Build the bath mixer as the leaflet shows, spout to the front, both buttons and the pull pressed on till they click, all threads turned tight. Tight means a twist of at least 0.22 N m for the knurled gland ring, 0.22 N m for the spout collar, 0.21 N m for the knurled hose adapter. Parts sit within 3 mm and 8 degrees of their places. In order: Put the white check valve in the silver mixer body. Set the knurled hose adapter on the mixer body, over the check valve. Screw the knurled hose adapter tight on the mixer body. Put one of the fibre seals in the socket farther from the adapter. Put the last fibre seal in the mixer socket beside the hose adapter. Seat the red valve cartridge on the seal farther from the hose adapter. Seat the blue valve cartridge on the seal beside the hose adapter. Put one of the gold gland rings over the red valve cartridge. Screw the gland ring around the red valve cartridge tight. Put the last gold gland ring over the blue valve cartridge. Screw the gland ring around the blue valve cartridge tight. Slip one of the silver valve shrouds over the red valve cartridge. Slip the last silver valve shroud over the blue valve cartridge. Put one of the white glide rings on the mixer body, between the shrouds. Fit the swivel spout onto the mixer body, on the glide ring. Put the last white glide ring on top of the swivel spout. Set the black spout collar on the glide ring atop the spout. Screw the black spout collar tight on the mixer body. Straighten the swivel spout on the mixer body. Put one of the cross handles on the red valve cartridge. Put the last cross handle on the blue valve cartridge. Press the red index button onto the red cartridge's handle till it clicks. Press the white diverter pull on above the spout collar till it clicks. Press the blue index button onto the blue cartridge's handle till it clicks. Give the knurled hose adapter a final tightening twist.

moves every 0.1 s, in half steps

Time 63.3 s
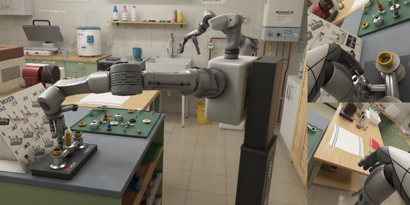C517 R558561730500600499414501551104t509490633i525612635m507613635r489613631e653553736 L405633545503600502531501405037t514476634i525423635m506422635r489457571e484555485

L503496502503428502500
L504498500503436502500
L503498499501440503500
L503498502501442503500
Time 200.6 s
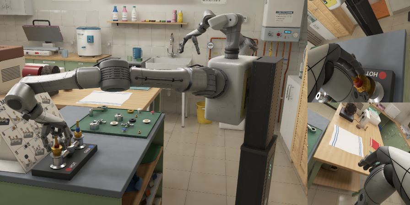C517 R558561730500600499414500551104t509490633i525612635m507613635r489613631e652554736 L414627508501600500414501449037t514478634i527426635m507423634r489453560e472555501

Lt500503500m500492501
L503498499500478500500i499496500m500497501r500501506
L504498500500438500500t500499500m500501500r500501506
L504498500502408501500i500501500m500503500e543476444
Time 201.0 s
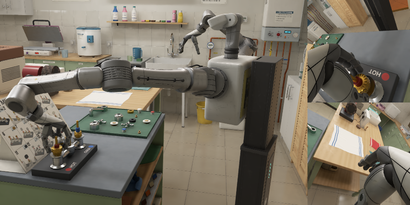C517 R557561730500600499414501551104t509490633i525612635m507613635r489613631e652554736 L414627508501600499432500426047t514480634i526418635m507417635r489456569e475555497

L504496500502398501500i500501500m500502500r500501503
L504494500502396501500r500501502
L504494500502396501500
L503496502502396501500t500497500i500503500m500503500
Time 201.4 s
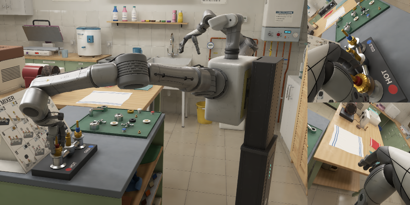C517 R558561730500600499414501551104t509490633i525612635m507613635r489613631e652554736 L414627508501600499502499400045t514480634i526419635m507419635r489457571e489548482

L503496502501396503500t501496500i500505500m500505500
L503496502502418504500t501496500m500505500
L502494504504452505500t501496500i500505500m500499500
L502496501503480502500i500499500m500499500
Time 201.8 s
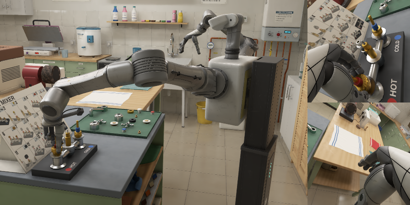C517 R558561730500600499414500551104t509490633i525612635m507613635r489613631e652553736 L414627509500600500550500413037t514476634i526424635m507421635r489457571e503544472

L502498501502494501500t500500501i500499500
L502500501t500492498i499505499m500506498r500500499
Lt501484496i499510498m499510497r500500497
Lt502476493i499512497m499513496r500500497
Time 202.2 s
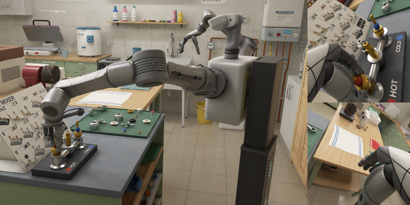C517 R558561730500600499414500551104t509490633i525612635m507613635r489613631e652553736 L414627509500600501551501414033t515474634i525425635m507424635r489457569e504543471

Lt502476493i499512497r500500497
Lt502475493i498513497m500512497r500500497
L503498499498516499500t502474492m500513496r500500497
L504498498498548499500t502474492i498513497r500500497
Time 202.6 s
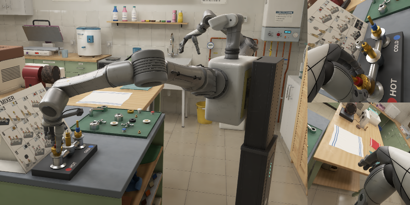C517 R558561730500600499414500551104t509490633i525612635m507613635r489613631e652554736 L414627509500600501547501412031t515473634i525426635m506424635r489457566e503544472

L501500498500570500500t502472491i499514496m500514495r500499497e442510542
L501500498500576500500t502472490i499515496r500499497
L503500499498572499500t503468489i498516496m500515495r500499497
L503500499498564499500t503467488i498516495m500516494r500499498
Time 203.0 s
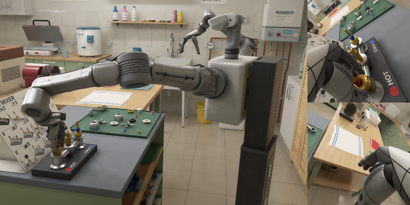C517 R558561730500600499414500551104t509490633i525612635m507613635r489613631e652554736 L414627509500600501491501400030t515473634i526428635m506426634r489455562e491547481

L503500499498554499500t503467488
L503500499498540499500t503467487m500515495r500498499
L503500499496526500500t503467487
Lt503467488
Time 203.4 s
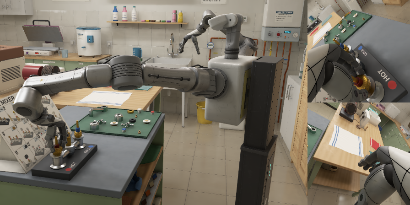C517 R558561730500600499414500551104t509490633i525612635m507613635r489613631e652554736 L414627508500600502468502405030t515473634i526428635m506426634r489454561e484550486

Lt502467488
L503500499498502499500t502466488
Lt502466488m500514496
Lt502466488
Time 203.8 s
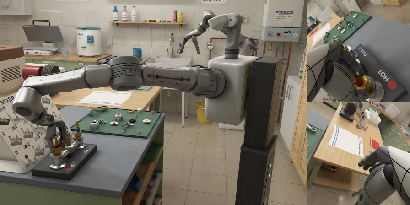C517 R558561730500600499414500551104t509490633i525612635m507613635r489613631e652554736 L414627508501600502467502406030t515473634i526428635m506426634r489453560e483550487

L503500499497510501500t502466488
L503500499497524501500t502467488
L502500501497532501500t502467487e471508532
L502500501497530501500t502467488
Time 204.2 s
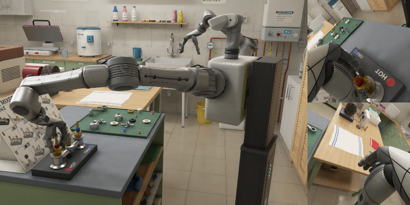C517 R558561730500600499414500551104t509490633i525612635m507613635r489613631e652554736 L414627508500600502452502412030t515473634i526428635m506426634r489453560e481551490

L502500501497522501500t502467488
Lt502467488
L502500501497506501500t502467488
Lt502467488
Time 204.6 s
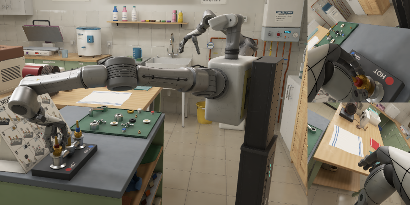C517 R558561730500600499414500551104t509490633i525612635m507613635r489613631e652554736 L414627508500600502447502415030t515473634i526428635m506426634r489453560e479552492

Lt502467488
Lt500483495i499508498m501507498
Lt500499500i500501500m500501500
Lt500501500i500499500m500499500
hold
Lt500499500i500499500m500499500
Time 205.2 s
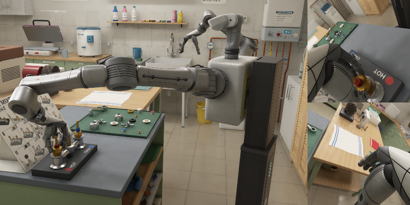C517 R558561730500600499414500551104t509490633i525612635m507613635r489613631e652554736 L414627508500600501446501416034t514476634i526427635m506424634r489453560e479552492

Lt500500499i500499500m500499500
Lt500503499i500495500m500495500
Lt499506499i499492500m501492500r500502505
Lt499505500i499493500m501493501r500503507
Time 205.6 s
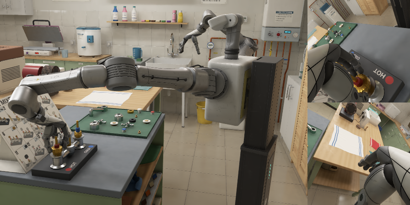C517 R558561730500600499414500551104t509490633i525612635m507613635r489613631e652554736 L414627508500600501446501416045t514480633i526420635m506417634r489455563e479552492

Lt500502501i500497501m501498501r500503507
Lt500499501m500501501r500501506
Li500501500m500503500
hold
hold
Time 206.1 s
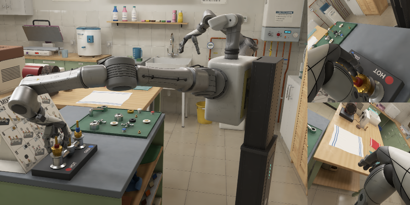C517 R558561730500600499414500551104t509490633i525612635m507613635r489613631e652554736 L414627508500600501446501416045t514480634i526419635m507418635r489457571e479552492

L504468500t500501500i500498500m500499500
L505436503
L511414516500496500500
L520410533498492499500t500501500m500499500
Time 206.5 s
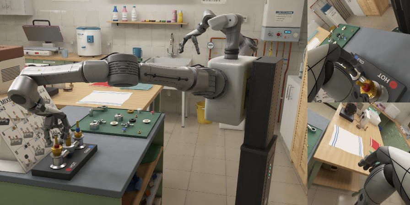C517 R558561730500600499414501551104t509490633i525612635m507613635r489613631e652554736 L415616510500600501447500415047t513481634i526417635m507417635r489457571e482548490

L533428557500486500500e535460472
L543454580500482500500
L547482592501478498500
L549504597503476499500
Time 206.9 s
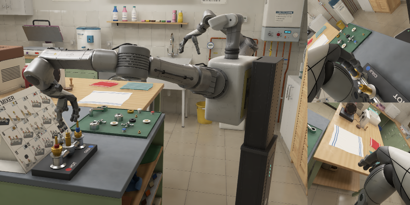C517 R558561730500600499414501551104t509490633i525612635m507613635r489613631e652554736 L422605523500600499456499410048t513481634i526417635m507417635r489457571e490541483

L550516596503476499500
L551518597503478499500
L549518597503478499500
L548518599502476501500
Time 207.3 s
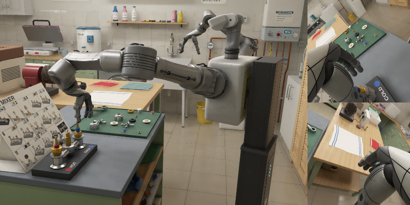C517 R558561730500600499414501551104t509490633i525612635m507613635r489613631e652553736 L433609546501600499474500404048t513481634i526417635m507417635r489457571e495540479

L546518598502476501500
L545518600504476500500e491492511
L542520600504478500500
L541520602502478501500
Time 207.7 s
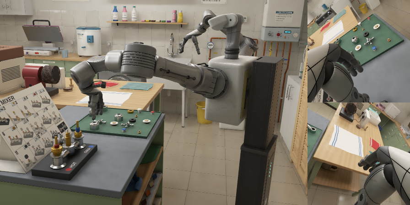C517 R558561730500600499414500551104t509490633i525612635m507613635r489613631e652553736 L442613567500600500491500400048t513482634i526417635m507417635r489457571e493539481

L539520601500476500500
L537520602502476501500
L536520603502476501500
L534520602502476501500e450496559
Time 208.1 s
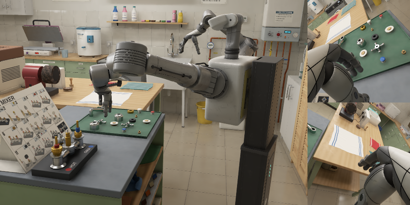C517 R558561730500600499414500551104t509490633i525612635m507613635r489613631e652553736 L450617589501600499509499400048t513482634i526417635m507417635r489457571e486539489

L533520604503478502500
L532520606503478502500
L529522606503478499500
L526520604503476499500
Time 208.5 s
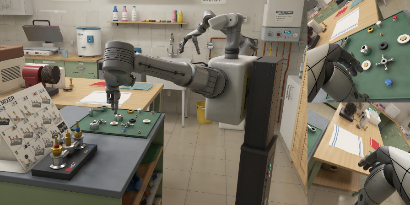C517 R558561730500600499414500551104t509490633i525612635m507613635r489613631e652554736 L456621612501600499525499403048t513482634i526417635m507417635r489457571e474541504

L523520605502476501500
L522520607503476502500e450540603
L520522606503476502500
L517522606502478501500
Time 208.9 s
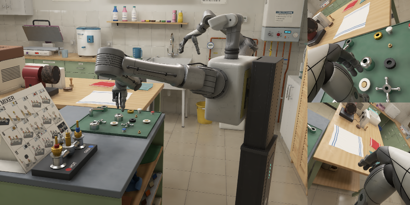C517 R558561730500600499414500551104t509490633i525612635m507613635r489613631e652554736 L460625631501600500540500408048t513482634i526417635m507417635r489457571e464549525

L516522605502478501500
L515520607502476501500e481534624
L512520608502476501500
L512520608501478503500
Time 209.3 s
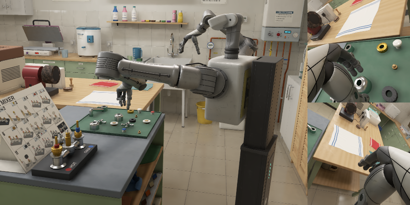C517 R558561730500600499414500551104t509490633i525612635m507613635r489613631e652554736 L464629657501600500557500418048t513482634i526417635m507417635r489457571e459555551

L510520607501478503500
L509520606502476501500e519526626
L509520606502476501500
L511520602501478503500
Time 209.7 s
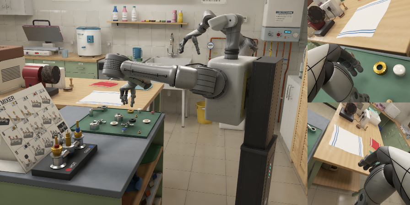C517 R558561730500600499414501551104t509490633i525612635m507613635r489613631e652553736 L466633678501600500568500427048t513482634i526417635m507417635r489457571e463561576

L509518585501482503500
L506516560502486501500
L503510530502492501500
hold
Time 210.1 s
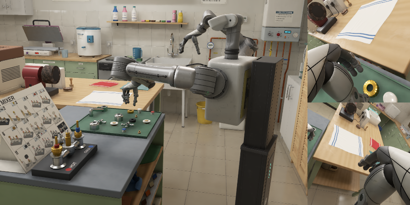C517 R558561731500600499414501551104t509490633i525612635m507613635r489613631e652553736 L467636694500600500577500436048t513482634i526417635m507417635r489457571e469565591

hold
L499500497
L500504500
L500520500
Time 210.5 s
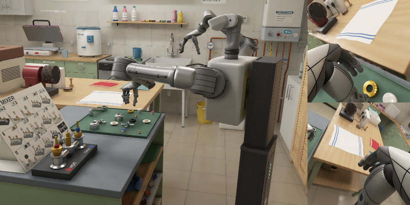C517 R558561730500600499414500551104t509490633i525612635m507613635r489613631e652553736 L467637695500600500577501436048t513482634i526417635m507417635r489457571e469566592

L499538497e501522510
L500546496
L499542497
L499532497
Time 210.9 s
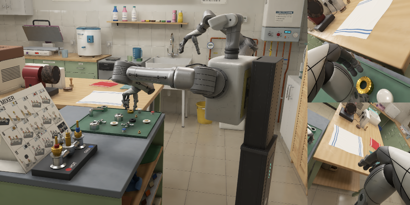C517 R558561730500600499414500551104t509490633i525612635m507613635r489613631e652553736 L467646695500600500577500436048t513482634i526417635m507417635r489457571e469571593

L499520497
L502508497
L502502497
hold
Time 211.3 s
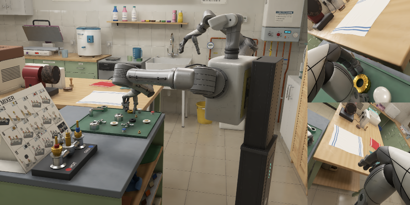C517 R558561730500600499414500551104t509490633i525612635m507613635r489613631e652553736 L467649695500600500577501436048t513482634i526417635m507417635r489457571e469573593

Lt500498500i500502500m500502500
Lt501495500i500505500m500505500
Lt501495500i500505500m500505500
Lt501495500i500505500m500505500
Lt501496500i500505500m500505500
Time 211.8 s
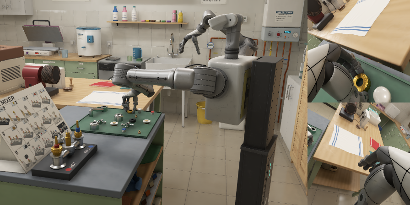C517 R558561730500600499414500551104t509490633i525612635m507613635r489613631e652553736 L467649695500600500577501436038t514477634i526423635m507422635r489457571e469574593

Lt501496500i500505500m500505500
Lt500495499i500502499m500502499
Lt501483496i499506498m500506497r500500498
Lt503473492i498511497m500510496r500500497
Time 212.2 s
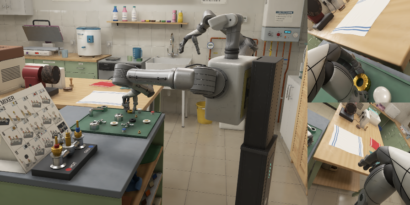C517 R558561730500600499414500551104t509490633i525612635m507613635r489613631e652553736 L467649695500600500577501436035t514475634i526424635m507424635r489457570e469574593

Lt502472492i498513497m500513496r500500497
L502496497t502473492i498515497m500514496r500500497
L502484497t502473492r500500497
L501470498t502473491i498515496m499514495r500500497
